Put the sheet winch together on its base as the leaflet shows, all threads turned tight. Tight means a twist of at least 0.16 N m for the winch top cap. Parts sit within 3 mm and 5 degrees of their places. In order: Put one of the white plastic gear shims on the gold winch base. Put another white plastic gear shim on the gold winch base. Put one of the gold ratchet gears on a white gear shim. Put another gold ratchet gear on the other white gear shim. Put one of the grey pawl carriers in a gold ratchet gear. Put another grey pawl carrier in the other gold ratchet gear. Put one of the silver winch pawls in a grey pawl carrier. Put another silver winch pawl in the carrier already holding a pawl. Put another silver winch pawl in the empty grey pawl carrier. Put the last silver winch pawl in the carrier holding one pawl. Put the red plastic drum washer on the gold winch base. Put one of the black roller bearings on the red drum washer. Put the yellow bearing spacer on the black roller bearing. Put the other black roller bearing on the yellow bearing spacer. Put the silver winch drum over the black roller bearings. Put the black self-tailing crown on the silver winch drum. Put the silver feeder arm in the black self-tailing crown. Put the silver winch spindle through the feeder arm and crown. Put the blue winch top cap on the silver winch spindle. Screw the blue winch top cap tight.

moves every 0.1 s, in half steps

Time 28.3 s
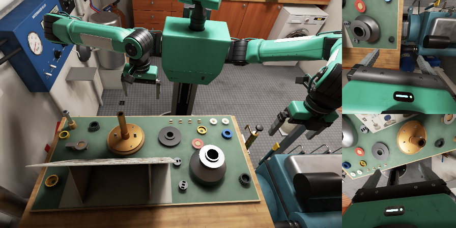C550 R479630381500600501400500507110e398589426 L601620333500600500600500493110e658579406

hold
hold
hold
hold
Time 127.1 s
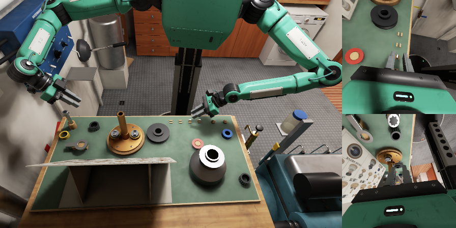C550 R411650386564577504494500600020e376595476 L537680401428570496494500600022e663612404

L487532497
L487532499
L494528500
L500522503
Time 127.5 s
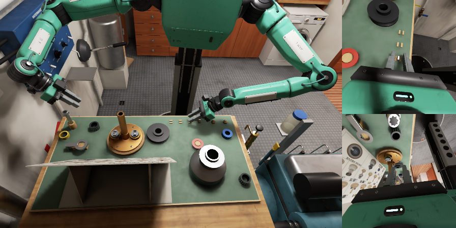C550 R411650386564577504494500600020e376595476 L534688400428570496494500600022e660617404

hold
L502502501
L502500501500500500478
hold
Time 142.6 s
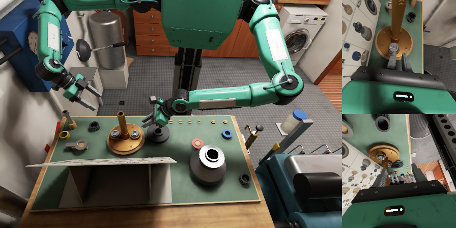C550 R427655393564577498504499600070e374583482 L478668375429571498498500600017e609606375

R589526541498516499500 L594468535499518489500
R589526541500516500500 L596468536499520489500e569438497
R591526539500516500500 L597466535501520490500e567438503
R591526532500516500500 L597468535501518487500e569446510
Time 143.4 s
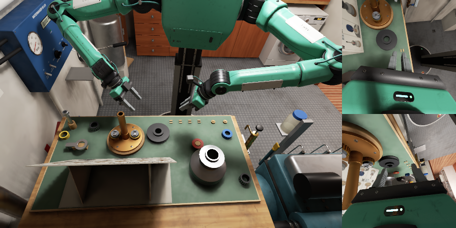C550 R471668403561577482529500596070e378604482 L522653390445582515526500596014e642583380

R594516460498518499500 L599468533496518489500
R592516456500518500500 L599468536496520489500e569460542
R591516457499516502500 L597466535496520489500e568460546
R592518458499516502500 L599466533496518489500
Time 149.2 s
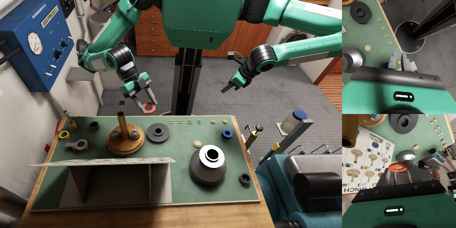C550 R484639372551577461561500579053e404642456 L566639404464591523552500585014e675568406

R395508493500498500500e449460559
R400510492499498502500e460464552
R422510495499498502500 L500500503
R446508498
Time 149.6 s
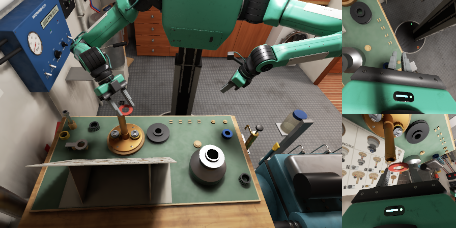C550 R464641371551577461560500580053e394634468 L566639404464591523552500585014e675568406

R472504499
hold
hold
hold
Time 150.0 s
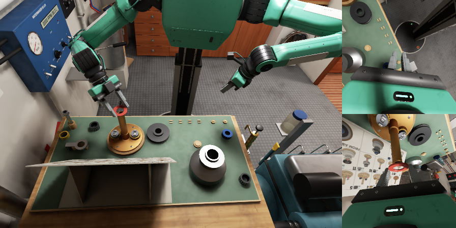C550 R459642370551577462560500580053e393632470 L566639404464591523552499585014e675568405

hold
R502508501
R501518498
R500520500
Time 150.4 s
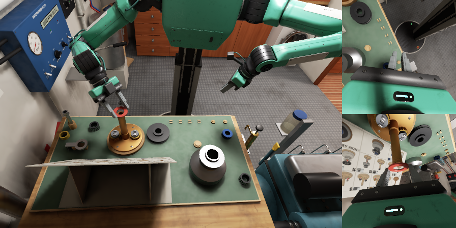C550 R459644370551577462560500580053e394633470 L566639404464591523553499585014e675568405

R502518501
R502528501
R500542503
R500552503
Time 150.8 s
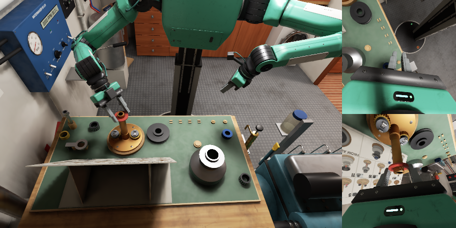C550 R459650370551577462560500580053e395635473 L566639404464591523553500585014e675568405

R500554500
R500554503
R500554503
R500554503e519522511
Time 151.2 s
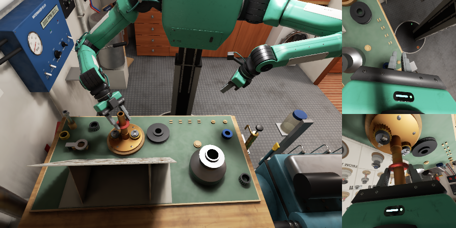C550 R459664370551577462560500580053e397638476 L566639404464591523552500585014e675568405

R500552503
R502546501
R500540503
R500528503
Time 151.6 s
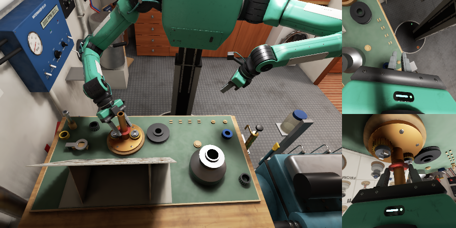C550 R459674370551577462560500580053e401642478 L566639404464591523552500585014e675568405

R502518501
R502508501
hold
hold
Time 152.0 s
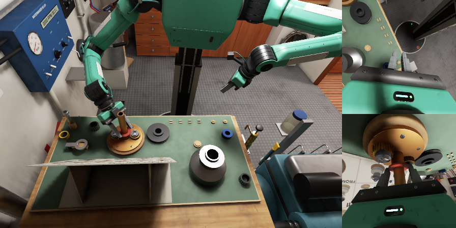C550 R459677370551577461560501580053e401643479 L566639404464591523553500585014e675568405

R500502503500500500510
hold
hold
hold
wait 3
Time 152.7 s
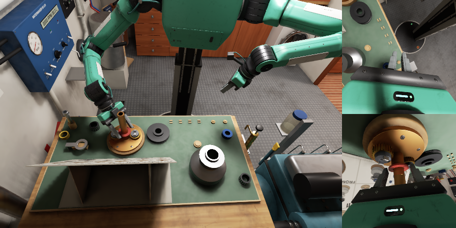C550 R459678370551577461560501580063e401643479 L566639404464591523552499585014e675568405

hold
R495488506
R487474512
R472466520500502500500
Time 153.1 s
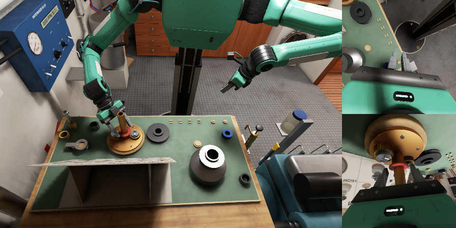C550 R458675371551577461560500580063e400641480 L566639404464591523553499585014e675568405

R455466527500504500500
R440482532500510500500e476470546
R424502535500518500500e484474561
R413514538500524500494e490472569
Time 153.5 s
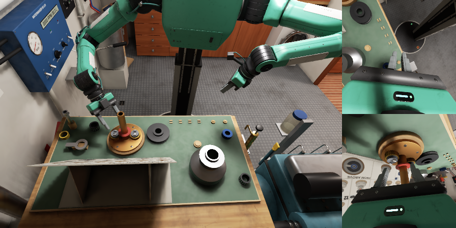C550 R444672377548577457566500575063e394634491 L566639404464591523553499585014e675569406

R409518537500524500500e496474568
R413522536500524500500
R414524534500524500500
R425520530500520500500
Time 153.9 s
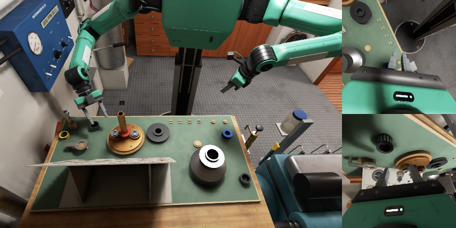C550 R425677385540577449579500561057e395629505 L565639404464591523552500585014e675568406

R443514522500516500500
R468508512
R489502506
hold
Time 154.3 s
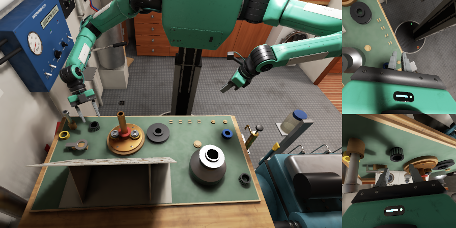C550 R416679388536576447583500556057e396628510 L565639404464591523552499585014e675568405

R502498501500502500500
hold
hold
R507516495
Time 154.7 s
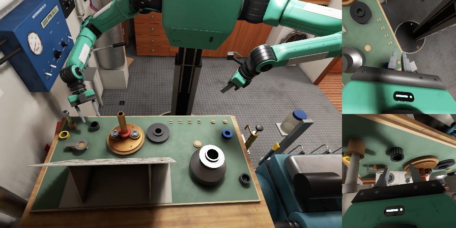C550 R416679388536576446584500555057e396628510 L565639404464591523553499585014e675568405

R511536488
R508540488
R504534493
R503530497
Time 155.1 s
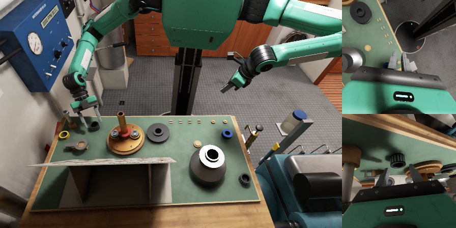C550 R417687385536577446584499555057e398632507 L565639404464591523552499585014e675568405

R502524501
R502514504
hold
hold
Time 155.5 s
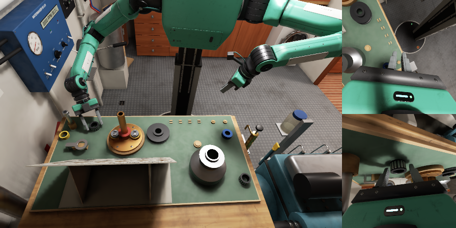C550 R418691385536576446584500555057e399634507 L565639404464591523553500585014e675568405

R502498501499500502478
hold
hold
R500498503
R500494503
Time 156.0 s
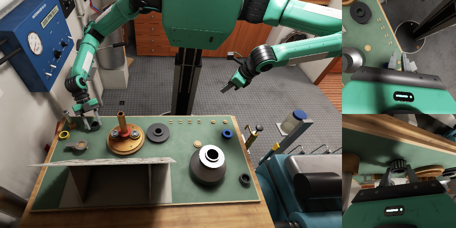C550 R418691385535576446584500555043e399634507 L565639404464591523552499585014e675568405

R500480503
R502460501500498500500
R508438499502488501500
R516422500500478500500e469468481
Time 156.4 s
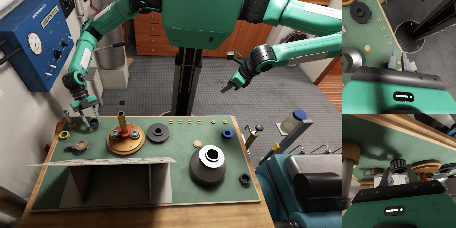C550 R418683385537577448581500558043e396630506 L565639404464591523553499585014e675568405

R520418499500472500500e469468475
R523418498500466500500
R523420498501464498500
R520418499501466498500
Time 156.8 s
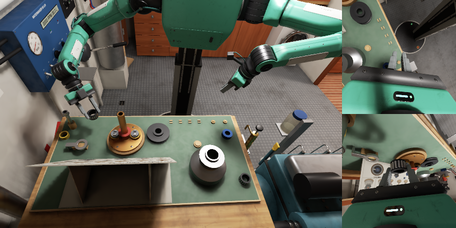C550 R422665385549577458565500576043e388622500 L565639404464591523553499585014e675569405

R520418499500466500500
R521420500500464500500
R523420501500464500500
R524426500500466500500
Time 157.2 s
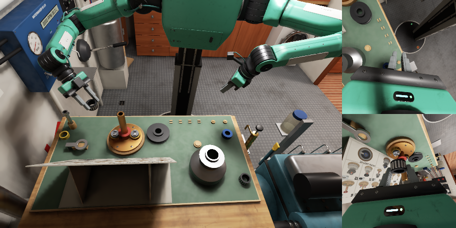C550 R427648384558577473543500591043e382612491 L565639404464591523552499585014e675569405

R532436494498466499500
R540450490498466499500e494492434
R551468484500466500500e506518426
R561482479500466500500e520538414
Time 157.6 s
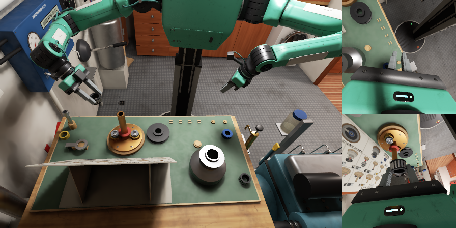C550 R436637381563577489517500599043e380610477 L565639404464591523552500585014e675568405

R568492474500466500500
R573500474500466500500
R573506474500468500500
R568508474498470499500
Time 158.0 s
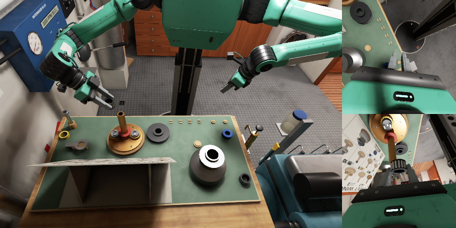C550 R451637375564577506491500600043e388620457 L565639404464591523553499585014e675568405

R554508481498474499500
R536506489500482500500
R517502496500492500500
hold
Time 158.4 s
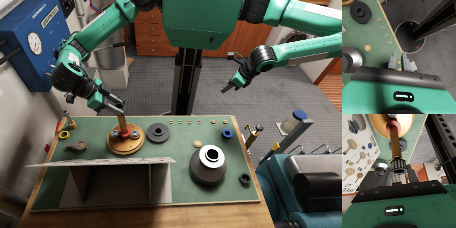C550 R459639371562577515477500597043e394624447 L566639404464591523553499585014e675568405

hold
hold
R502510501
R504520501
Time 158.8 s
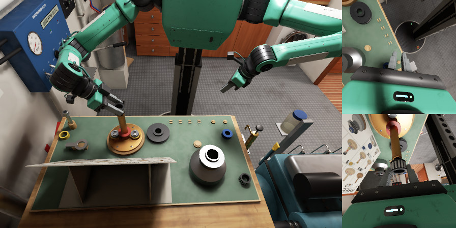C550 R459640371563577515477500597043e394625447 L566639404464591523552500585014e675568406

R503518503
R500514503
R500520503
R502530501
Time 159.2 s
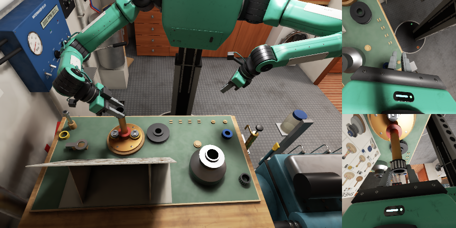C550 R460644371563577515477500597043e394626448 L566639404464591523552500585014e675568406

R502544501
R500552503
R500556503
R500556503
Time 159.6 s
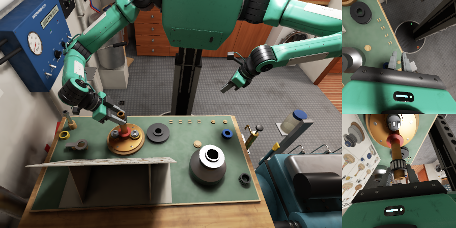C550 R460654371563576515477500597043e395629450 L566639404464591523553499585014e675568406

R502556501
R502556501e516524503
R500550503
R500540503
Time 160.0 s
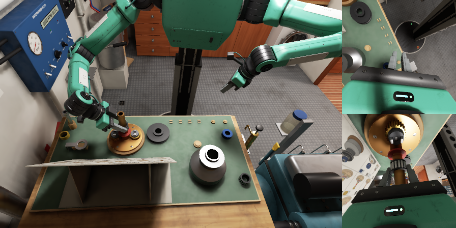C550 R460667371563576515477500597043e398634452 L566639404464591523552499585014e675569406

R502528501
R499520502
R499510502
R500502503
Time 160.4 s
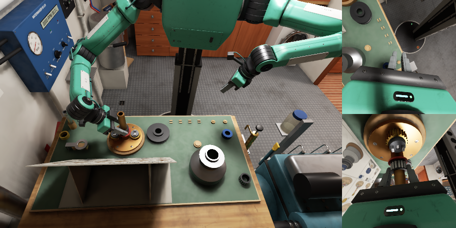C550 R460673371563576515477500597043e399635453 L566639404464591523553500585014e675568406

hold
hold
R500502503502500501510
R500502503500500503508
hold
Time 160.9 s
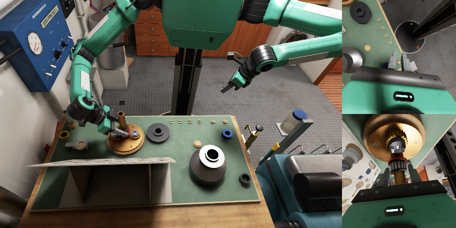C550 R460674371562577515477500597051e399635453 L566639404464591523552499585014e675569406

hold
R494490500
R483474498
R474462496
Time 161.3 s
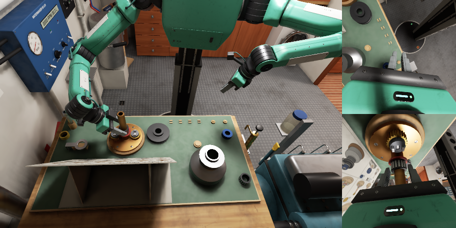C550 R458672371562577515477500597051e398634453 L566639404464591523553500585014e675568406

R474462496
R481472497
R492486501
hold
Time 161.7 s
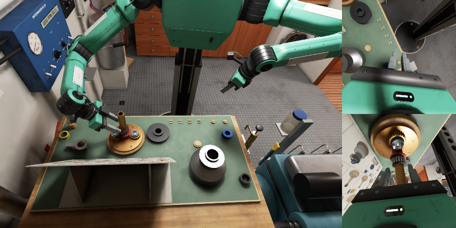C550 R453666370562577515477500597051e396631452 L566639404464591523552499585014e675568406

hold
hold
R502498501e488480492
Re474456490
R500496500498500499500e471446488
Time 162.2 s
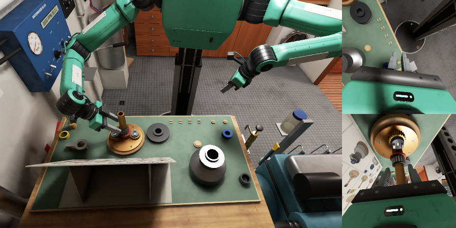C550 R454666370562577515477500597051e393626451 L566639404464591523552500585014e675568406

R500498503e472446486
Re475448486
Re479450484
Re483450483
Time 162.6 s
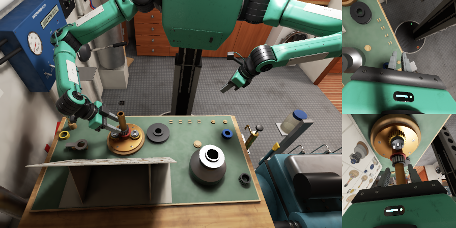C550 R454666370562577515477500597051e387614449 L565639404464591523553499585014e675569406

Re486454483
Re489456482
Re492460482
Re495466485
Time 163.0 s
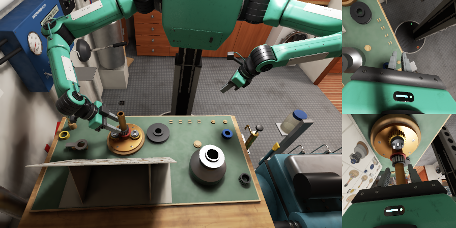C550 R453666370562577514477500597051e384604446 L566639404464591523553499585014e675568406

hold
hold
hold
hold
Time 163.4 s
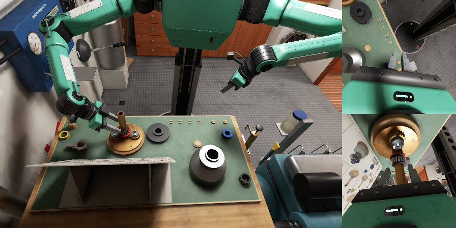C550 R453666370562577514477500597051e383601446 L566639404464591523553499585014e675568406

R479502503500494500504
R451508505500488500500
R424514505500480500500
R404518506500476500500
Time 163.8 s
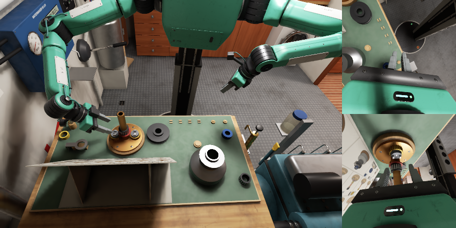C550 R441668370560577522466500594055e383601446 L566639404464591523552500585014e675568406

R397520505500474500500
R396522507502472501500e508500478
R396522507502472501500
R397520505500472500500
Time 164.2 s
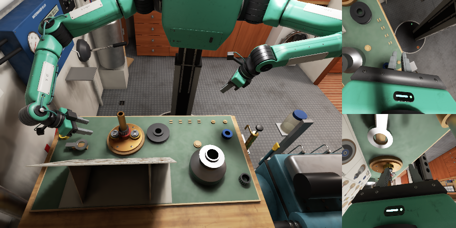C550 R417673371555576534448500585055e384602443 L565639404464591523552499585014e675569406

R397522505499474502500
R395524504499474502500
R397524505500472503500
R404524504500474503500
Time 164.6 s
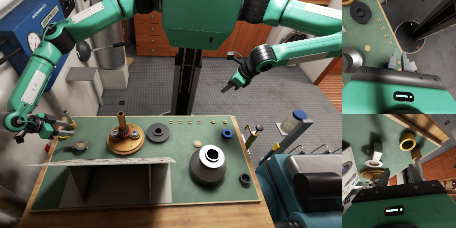C550 R394679372548576544432501573055e389604435 L565639404464591523552500585014e675569406

R424518502500480503500
R448512505500484503500
R473504503
hold
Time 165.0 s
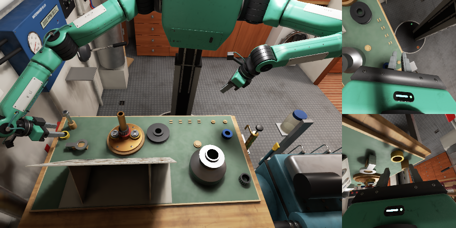C550 R384681372543576548426500567055e394605427 L565639404464591523553499585014e675568406

hold
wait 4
R503496503
hold
hold
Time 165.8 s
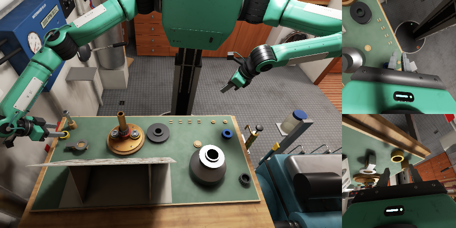C550 R384681372543577548425500567055e394605427 L565639404464591523552499585014e675569406

R503498503
hold
R506506505
R512520511
R514528512
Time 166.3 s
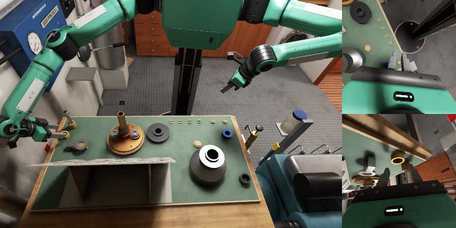C550 R385685373543577548425500567055e394606428 L565639404464591523553499585014e675569406

R511530509
R508528507
R506526505
R505516504
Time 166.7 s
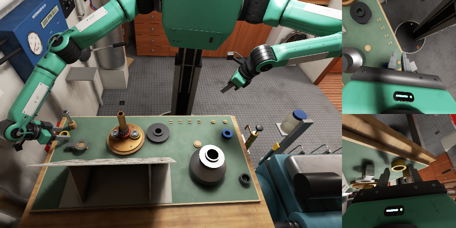C550 R386691374543577548425500567055e396610427 L565639404464591523552499585014e675569406

hold
hold
R500496503500500500478
hold
